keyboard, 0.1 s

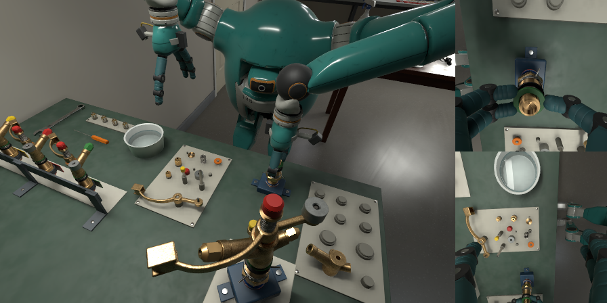R -132 290 558, 0 100 1, 38 -1 93, 126, tips 0 -75 146, 12 74 147, -12 74 147. L 133 443 415, 0 100 -1, -38 -1 -92, 28, tips 0 22 129, 12 -23 130, -12 -23 130. Base. Camera 537, 1 69 73, 100 -2 0

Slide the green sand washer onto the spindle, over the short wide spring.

L> z2 thumb 0 2 0 index 0 -2 0 middle 0 -2 0
